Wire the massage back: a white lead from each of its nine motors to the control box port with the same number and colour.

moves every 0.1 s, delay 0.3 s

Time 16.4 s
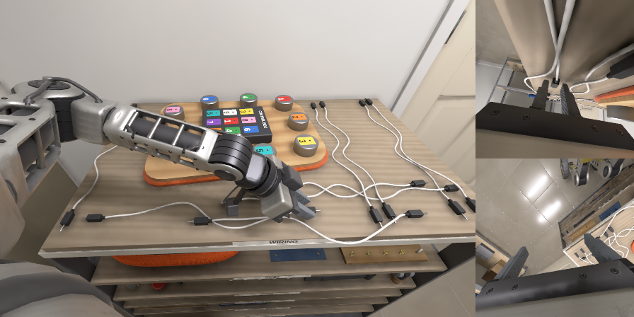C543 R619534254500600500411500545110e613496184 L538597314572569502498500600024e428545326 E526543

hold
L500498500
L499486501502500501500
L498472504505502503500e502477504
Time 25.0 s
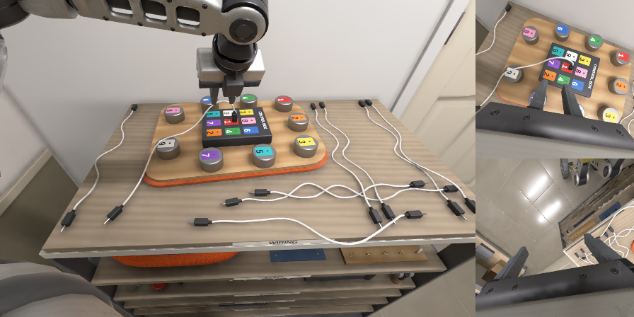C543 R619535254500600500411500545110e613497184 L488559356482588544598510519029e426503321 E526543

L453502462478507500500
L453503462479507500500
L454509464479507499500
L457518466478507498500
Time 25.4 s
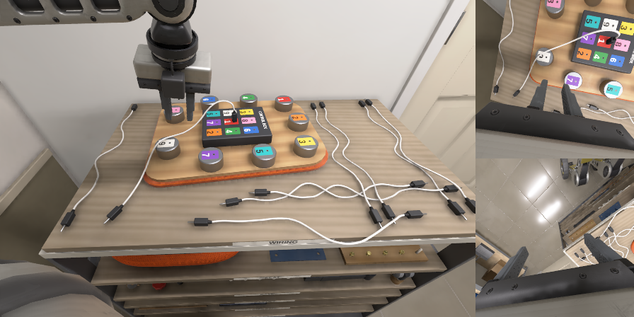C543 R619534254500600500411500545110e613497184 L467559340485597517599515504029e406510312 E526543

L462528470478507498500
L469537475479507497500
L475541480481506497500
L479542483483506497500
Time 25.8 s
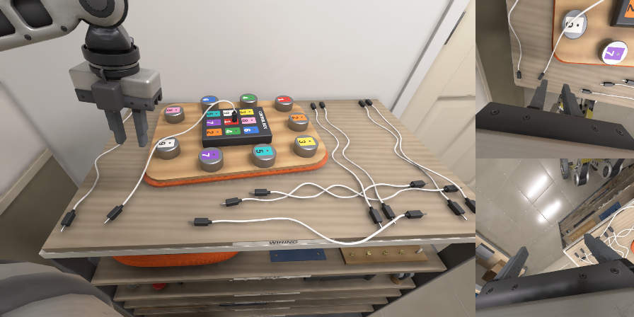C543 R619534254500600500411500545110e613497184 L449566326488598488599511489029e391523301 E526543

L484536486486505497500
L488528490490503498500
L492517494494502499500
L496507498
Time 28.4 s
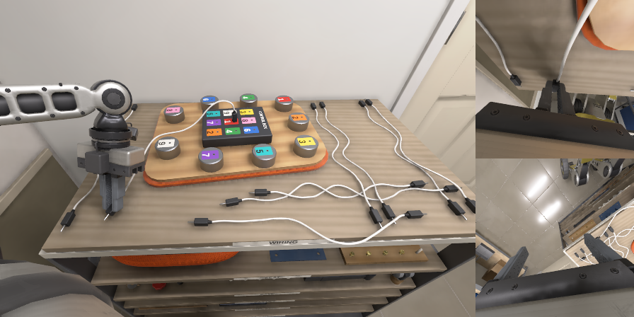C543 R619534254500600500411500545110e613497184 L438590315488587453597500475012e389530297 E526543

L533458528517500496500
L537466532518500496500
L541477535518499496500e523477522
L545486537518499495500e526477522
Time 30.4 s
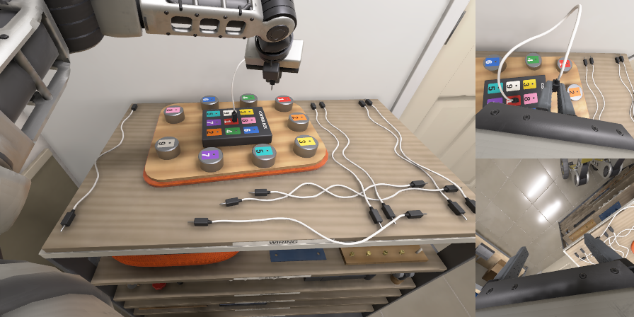C543 R619534254500600500411500545110e613497184 L528560389517571569597500476012e453513329 E526543

L521516519510500498500
L513511513506500498500
L505506507503500499500
hold
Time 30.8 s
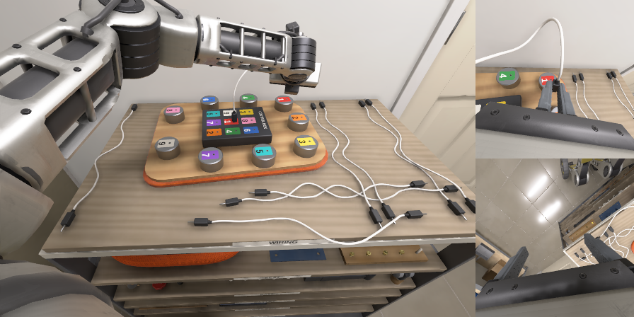C543 R619535254500600500411500545110e613497184 L543569401520555581597500477012e469522329 E526543

hold
hold
hold
hold
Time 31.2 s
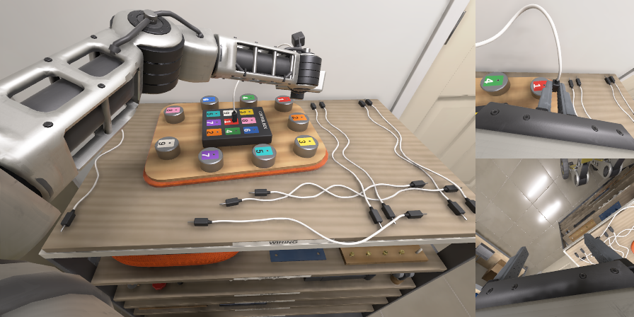C543 R619535254500600500411500545110e613497184 L545571403521551583597499476012e471524328 E526543

hold
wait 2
L497503509
L494506517500500501500
L494508520
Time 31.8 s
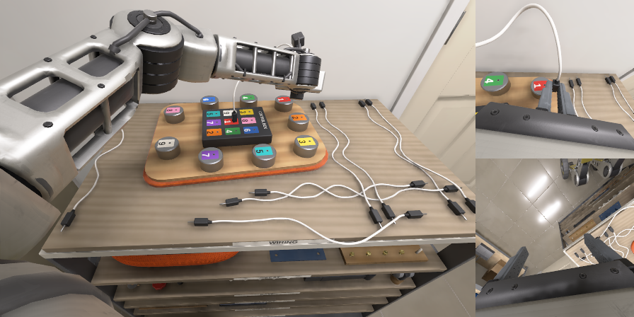C543 R619535254500600500411500545110e613497184 L545571403521551583597499476012e470524328 E526543

L495508518
L496509512499500500500
L497511506
L499510502
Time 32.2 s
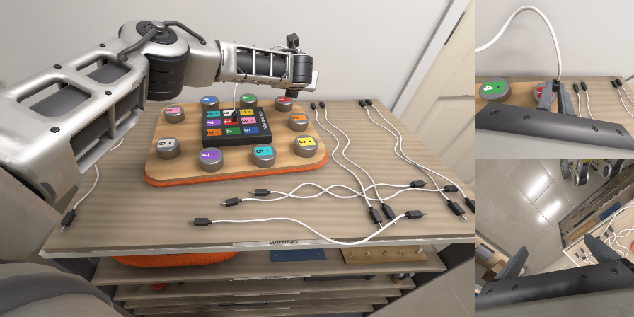C543 R619535254500600500411500545110e613497184 L543574411520552583597500477012e473528328 E526544

L500510500
L500508500
L500507500
L500506500
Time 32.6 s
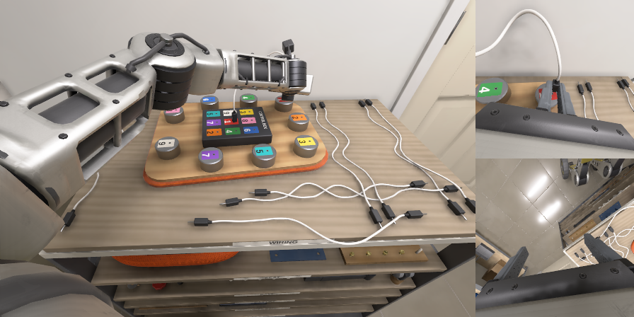C543 R619535254500600500411500545110e613497184 L542579413520553583597500477012e474531328 E526543

L500505501
L500506501
L500506501499500501500
hold
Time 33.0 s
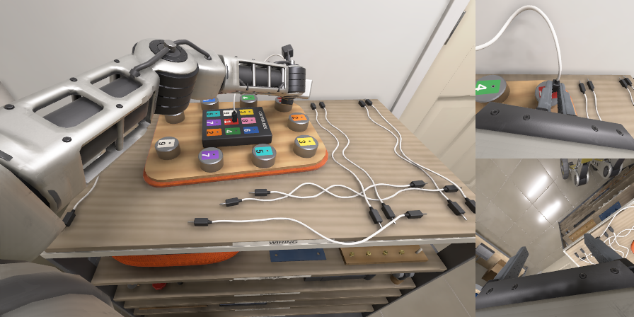C543 R619535254500600500411500545110e613497184 L542581413520552583597500476012e474533328 E526543

hold
hold
L499503500
L500504501
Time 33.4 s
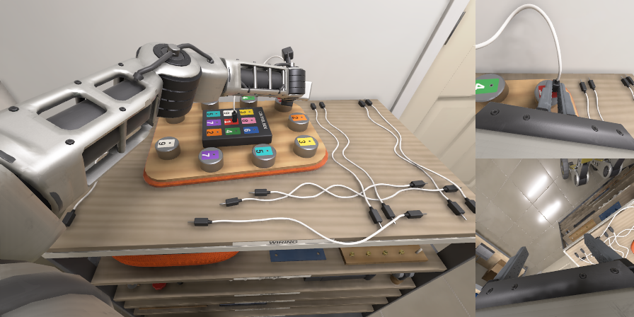C543 R619535254500600500411500545110e613497184 L542582413520553583597500476012e475533327 E526543

L500505501
L500506501499500500500
hold
hold
hold
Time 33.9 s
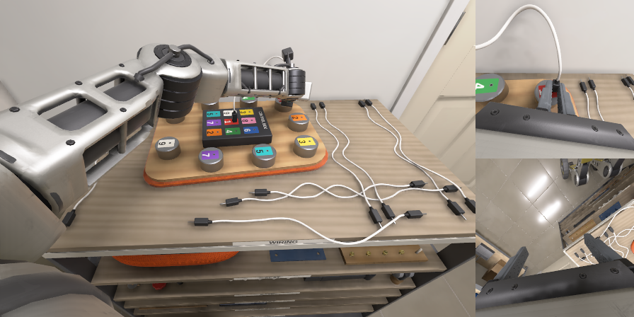C543 R619534254500600500411500545110e613497184 L542582413520553583597500476012e475534327 E526543

L500509501498500500500
L500513501
L500513501498500501500
L500511502
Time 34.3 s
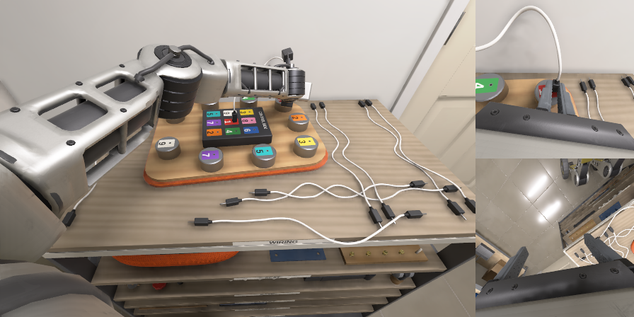C543 R619534254500600500411500545110e613497185 L542583414520553582597500476012e476534327 E526544

L500511502
hold
hold
L500508502499500500500
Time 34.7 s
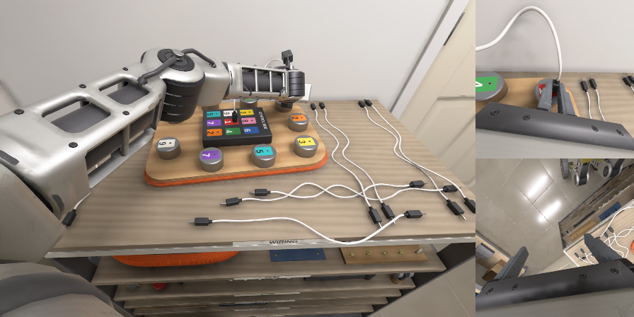C543 R619534254500600500411500545110e613497185 L543584414520553582597500477012e477535327 E526543

L500505501500500500500
L500502500
L499500500501500500500
L500499500
L500498500
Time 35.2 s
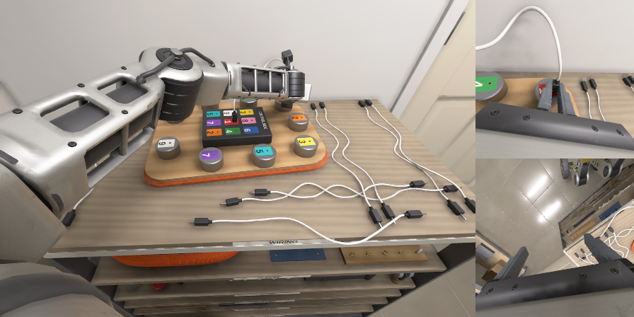C543 R619535254500600500411500545110e613497184 L542584413520553583597500477012e476534327 E526543

hold
hold
L499498500501500500511
hold
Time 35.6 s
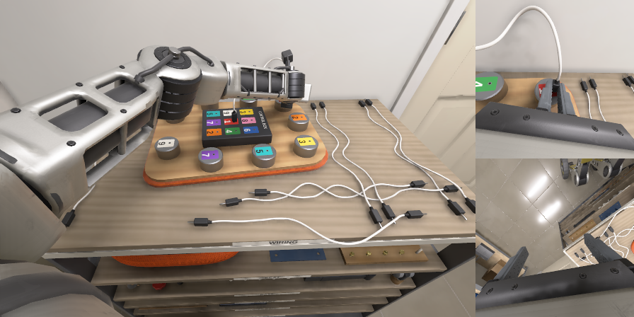C543 R619534254500600500411500545110e613497184 L542584413520552583597500477012e475534327 E526543

hold
L500501499
L499497496496500501500
L497489488489500502500
L495480481483500504500
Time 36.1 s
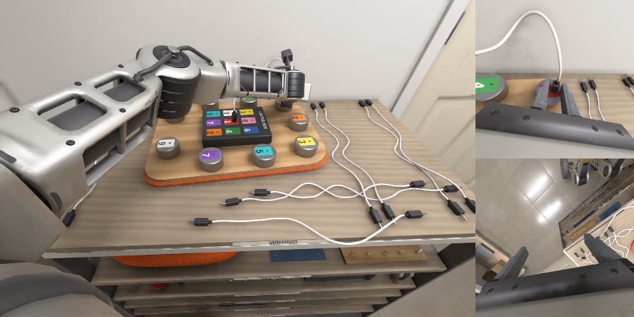C543 R619534254500600500411500545110e613497184 L542583413520552583597500477023e475534327 E526543

L495474475479500505500
L494466475479498502500e497472500
L493457479482493498500
L491448487487487494500
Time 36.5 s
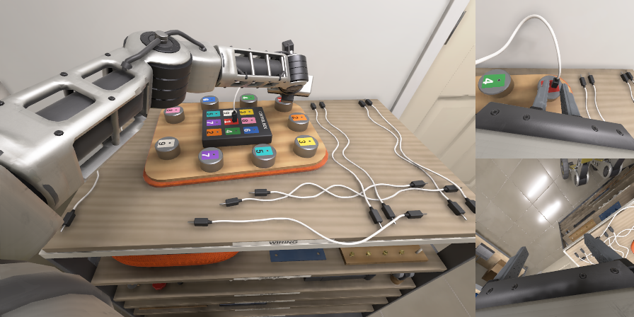C543 R619534254500600500411500545110e613497184 L540577407517567573597500477023e472526328 E526543

L490443495492482489500
L483444501494476486506
L472451504495472483500
L460464506495470482500e474482500
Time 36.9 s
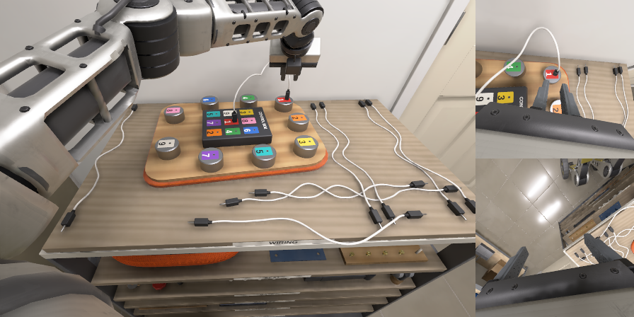C543 R619535254500600500411500545110e613497184 L537557400513581557599491491023e471514327 E526543

L448480508495468481500e460488502
L441495509495468481500e452497504
L440507509496468481500e450504503
L441514508496468481500e452508500
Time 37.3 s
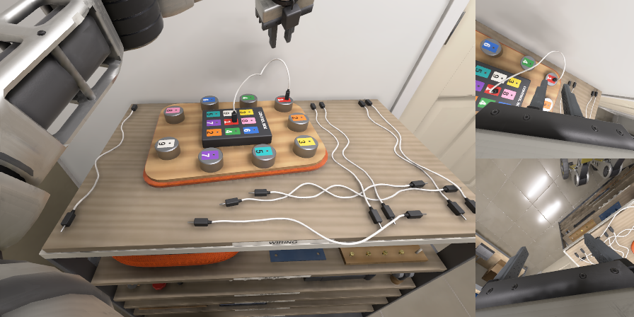C543 R619535254500600500411500545110e613497184 L523538402510583555588467533029e460507327 E526544

L441517508496468482500
L441517508496468482500
L442517508496468482500
L442518508497467482500
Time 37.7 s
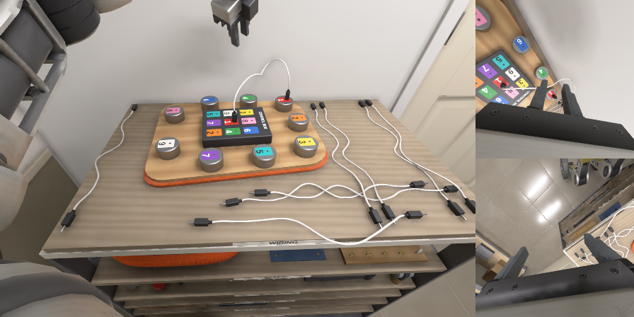C543 R619535254500600500411500545110e613497184 L497541406508584554550450571029e439510327 E526543

L442518508497467482500e469510491
L442518508497468482500
L442516508498468482500
L442519508498467483500
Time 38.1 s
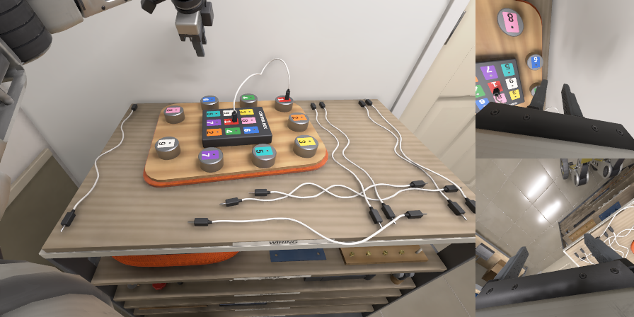C543 R619534254500600500411500545110e613497184 L471549410505585552496448585029e423516324 E526543

L443521508498467483500
L448525507498468483500
L453529506498469484500
L458534506499470485500e493509496
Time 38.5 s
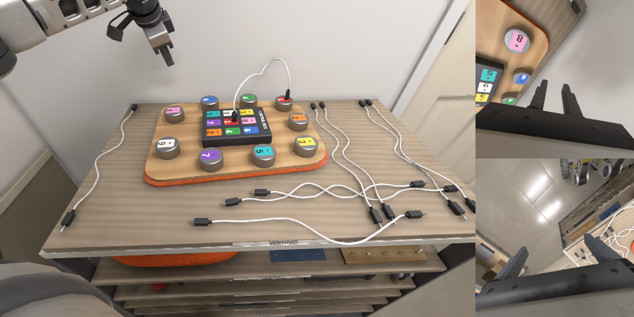C543 R619534254500600500411500545110e613497184 L446557413502586551444459572029e414521321 E526543

L462538506499470485500
L465539505499471486500
L468537504500474487500
L474530503500478490500
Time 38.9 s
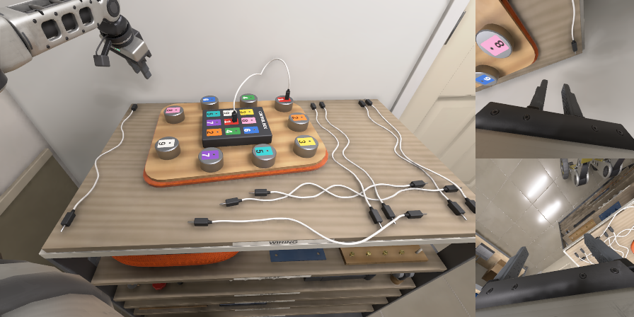C543 R619535254500600500411500545110e613497184 L426571416500587549410479537029e410526319 E526544

L480522502500484492500
L489513502500490495500
L494506501
hold
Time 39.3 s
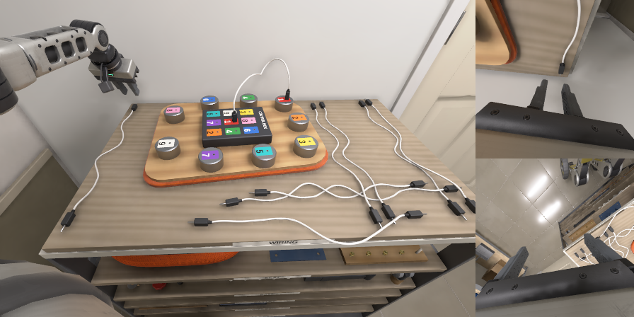C543 R619535254500600500411500545110e613497184 L413585418498588548400497502029e412532320 E526543

hold
hold
L500506503510500501495
L499513506519501501500
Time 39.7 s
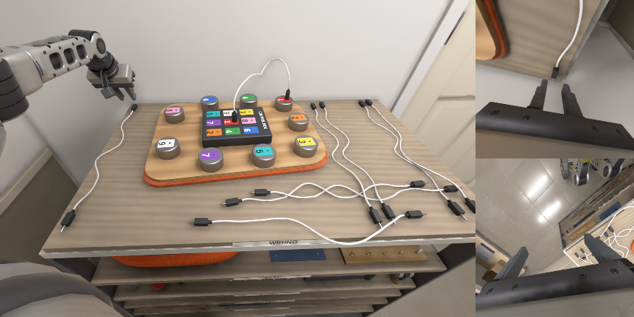C543 R619535254500600500411500545110e613497184 L411588419498588547400500496029e413533321 E526543

L498516504520501501500
L500516504517501500500
L502516502511501500500
L501514501
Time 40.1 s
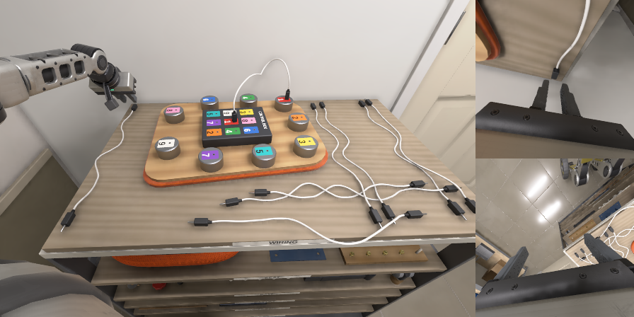C543 R619534254500600500411500545110e613497184 L411592420497576565400499496024e405535315 E526543

L501508500
L500503500500500500476
hold
hold
